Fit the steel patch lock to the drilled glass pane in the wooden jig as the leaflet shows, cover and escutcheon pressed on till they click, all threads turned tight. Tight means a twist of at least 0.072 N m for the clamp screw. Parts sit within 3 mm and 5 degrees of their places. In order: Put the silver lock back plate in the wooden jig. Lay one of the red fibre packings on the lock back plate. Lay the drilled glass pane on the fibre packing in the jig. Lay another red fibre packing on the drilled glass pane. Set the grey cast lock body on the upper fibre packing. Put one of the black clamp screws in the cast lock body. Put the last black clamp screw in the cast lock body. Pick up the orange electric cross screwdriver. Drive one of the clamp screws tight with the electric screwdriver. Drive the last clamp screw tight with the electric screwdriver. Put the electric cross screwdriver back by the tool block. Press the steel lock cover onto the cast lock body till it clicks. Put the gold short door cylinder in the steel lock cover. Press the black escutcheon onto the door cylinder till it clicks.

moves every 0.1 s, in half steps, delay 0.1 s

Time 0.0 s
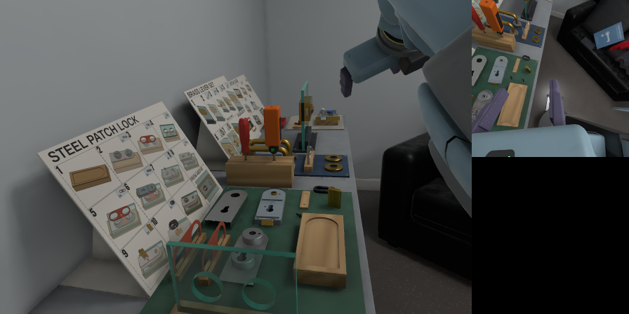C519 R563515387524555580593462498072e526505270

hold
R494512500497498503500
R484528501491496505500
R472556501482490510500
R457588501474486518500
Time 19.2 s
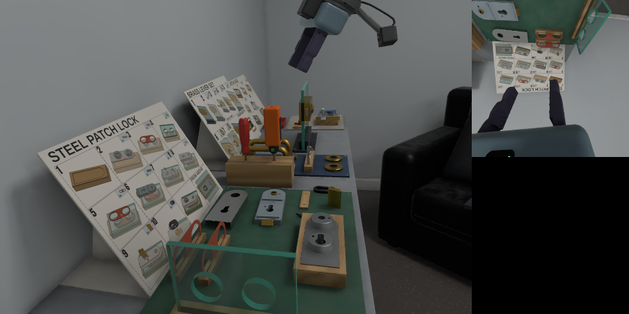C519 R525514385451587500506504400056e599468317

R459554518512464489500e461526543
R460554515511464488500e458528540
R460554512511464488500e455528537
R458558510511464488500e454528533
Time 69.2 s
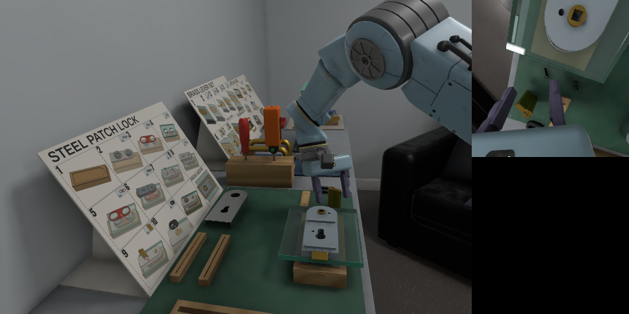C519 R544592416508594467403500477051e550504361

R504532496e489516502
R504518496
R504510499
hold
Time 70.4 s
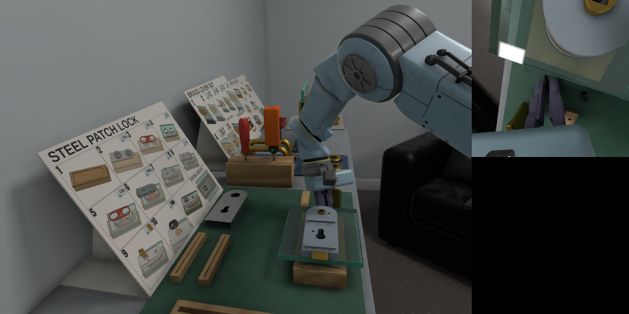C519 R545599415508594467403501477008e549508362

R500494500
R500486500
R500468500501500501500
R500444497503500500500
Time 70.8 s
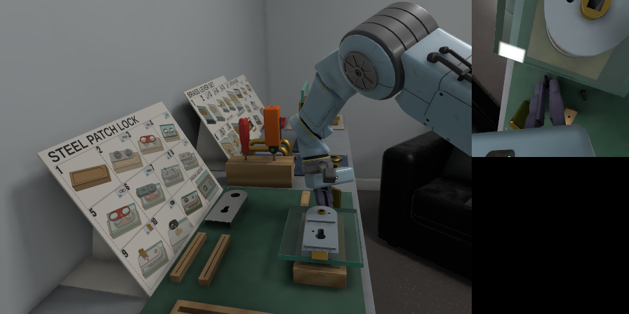C519 R545597415508594467403500478008e549507362

R496432490513500502500
R488434478525500507500
R483446467538500509500e494420409
R481466461543500509500e487426399
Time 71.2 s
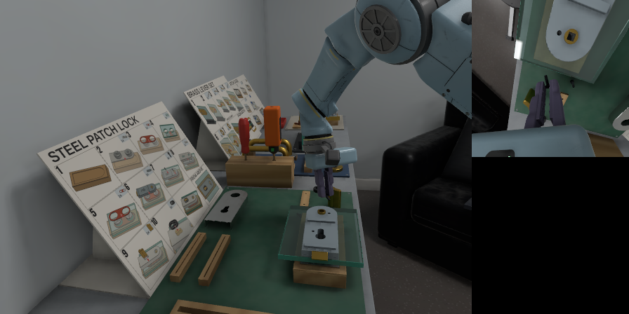C519 R543583412504598480403500478008e551495353

R477478459549500510500
R481480461550500511500
R482482459548500511500
R481482461548500511500
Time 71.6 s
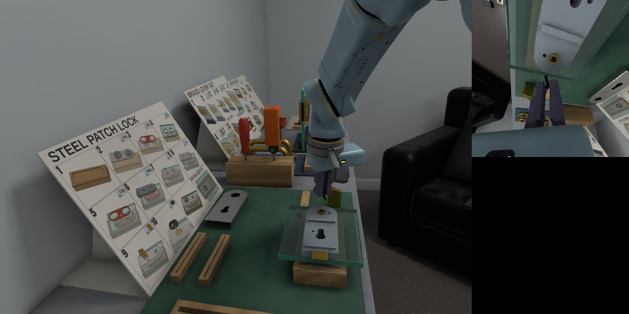C519 R539578403496599517403500477008e551480331

R479482462548500511500
R481480464546500510500
R481478464546500510500
R481480464546500510500
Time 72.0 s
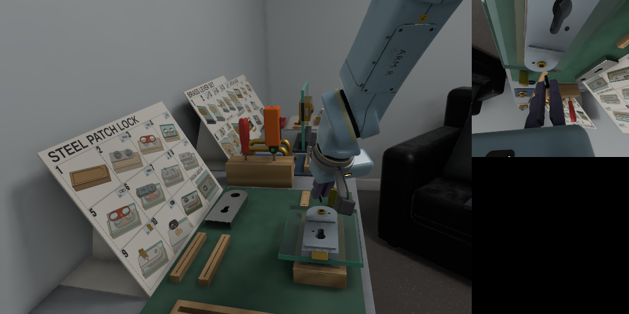C519 R534573394488586550403500477008e556471315

R484482464546502510500e502492458
R482482462546500510500e480502451
R481492464543500509500e458516457
R482514468538500509500
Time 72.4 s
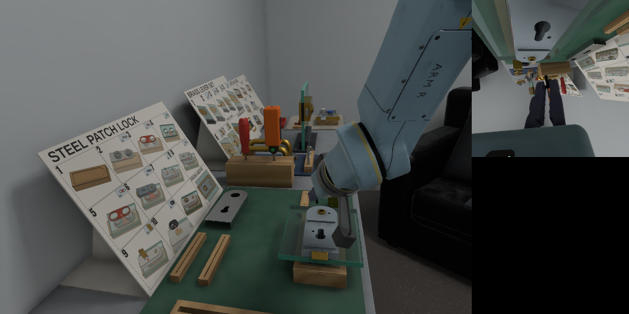C519 R530569385482563576403500477008e556468305

R487530477529500506500
R492536488515498502500
R497530497506498500500
R500522500501500501500
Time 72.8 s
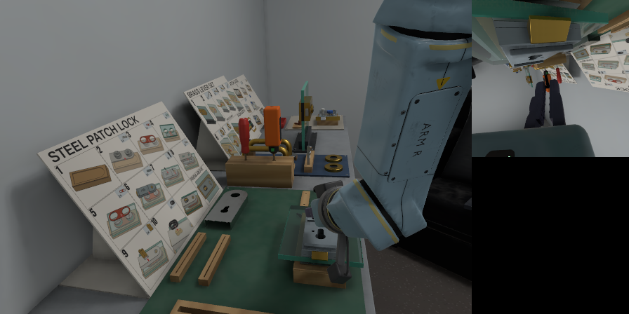C519 R528576381480548585403500477008e544476302

R500514500
R500508503
hold
R500502500
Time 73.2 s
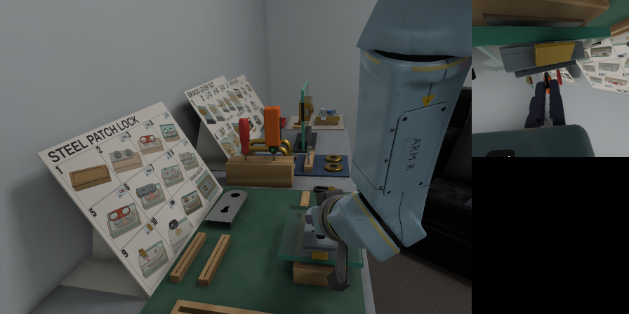C519 R528578381480548585403500477008e540478304

hold
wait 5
R500502497494500500500
R499506493483500499500
R499508493473500497500
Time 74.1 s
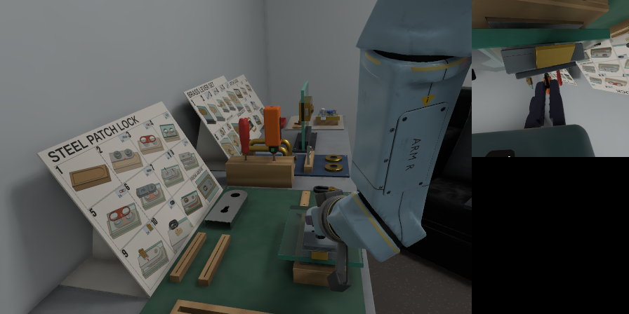C519 R528579381480550585403499477008e541478304

R499508493470500497500
R500510494476498497500
R499510496486498499500
R499510499
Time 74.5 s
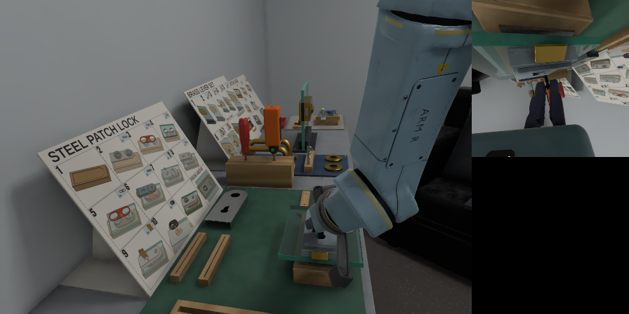C519 R528581379481565574403497477008e548474307

R500508500
R500500500
hold
hold
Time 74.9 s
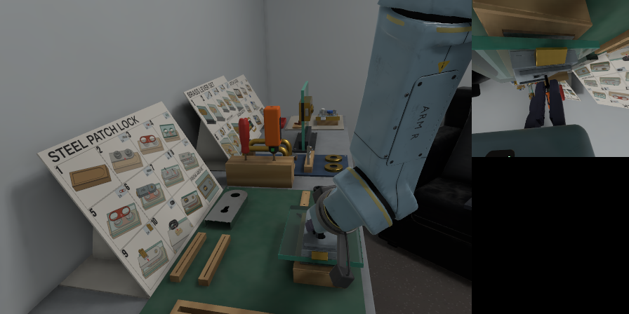C519 R528581379481566572403496477008e548473307

hold
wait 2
R500498500503500500500
R500496500506500500500
R500496503511500501500
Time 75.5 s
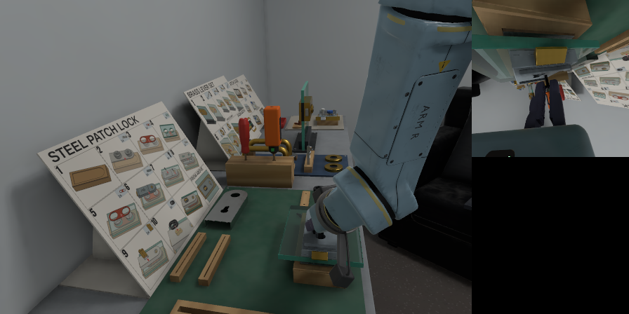C519 R528581379480566573403497477008e548473307

R500498506518500502500
R500500506521500503500
R500500506521500503500
R501500504518500502500
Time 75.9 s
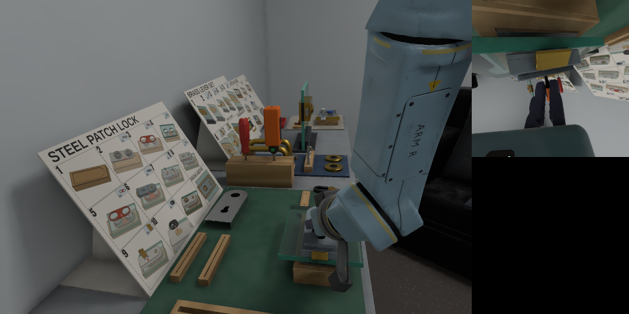C519 R528581381479554582403498477008e542478306

R500500503513500502500
R501500501508500500500
hold
R500500500
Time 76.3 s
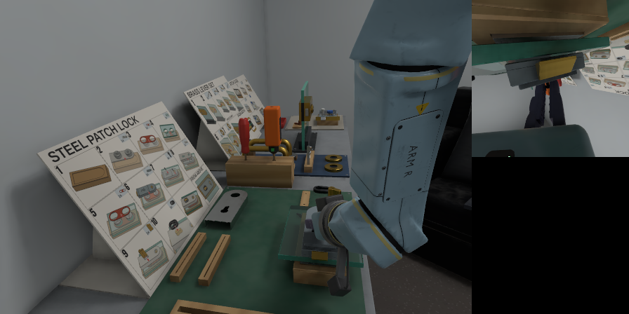C519 R528580381479548585403499476008e539480305

hold
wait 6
R501502501501500501500
R501506501
R500508500
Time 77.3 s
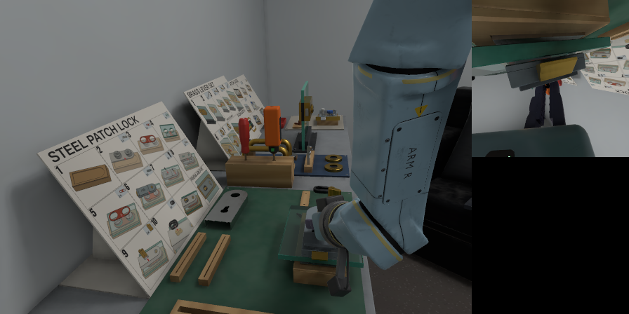C519 R528581381479547586403499476008e538480306

R500508500
R500506500
R500504500
hold
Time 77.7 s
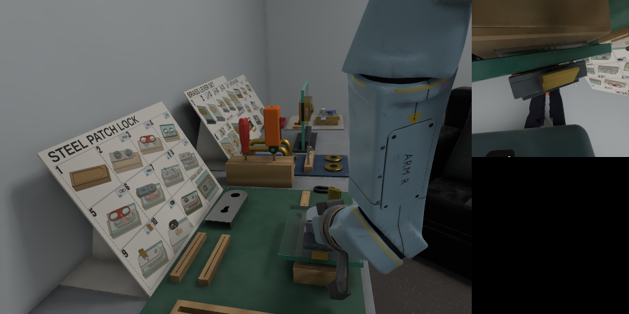C519 R528582381479547586403499476008e537482306

hold
R500500500500500500510
R500500500500500500509
hold
hold
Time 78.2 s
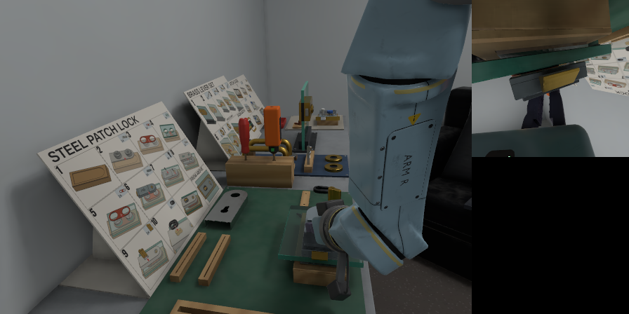C519 R528582381479547586403499476016e536482306

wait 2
R500498500
R500496500
R499484499
R497470500
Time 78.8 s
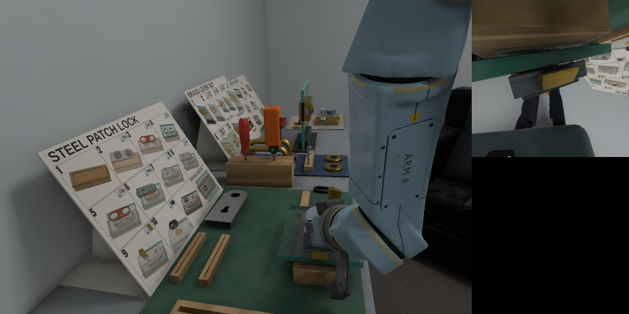C519 R528582381479547586403499476017e537482306

R499458499
R500450500
R500446503497500500500
R500452508493500498500
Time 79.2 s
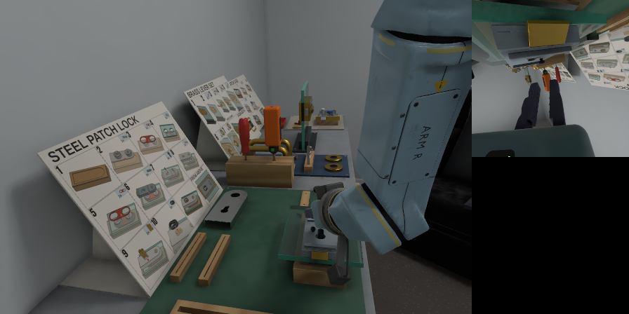C519 R528573381479547586403499476017e545475303

R500476524479500492500
R501500540464498487500
R500518548457498485500
R502528547455498486500
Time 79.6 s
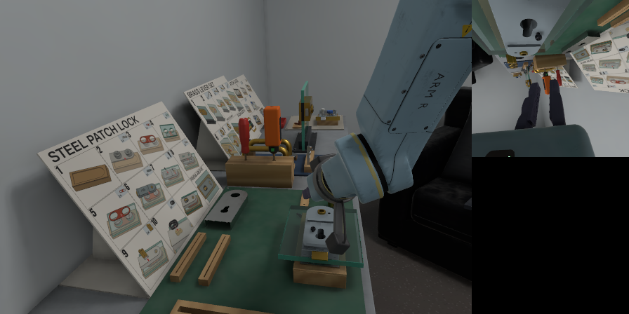C519 R528568386481561577403501476017e555469303

R502532547453496486500
R503532548453496486500
R503532548453496486500e479532575
R503532548451496485500e492536590
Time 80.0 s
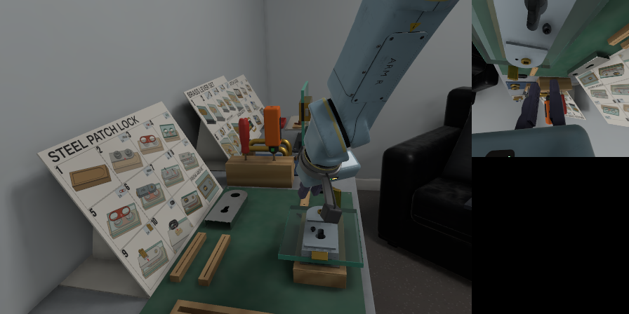C519 R528574397488585551404503473017e552473314

R504530550450498486500e503542602
R503530548450498486500e508550608
R502528547451496487500e512558613
R503526545455496489500e509566602
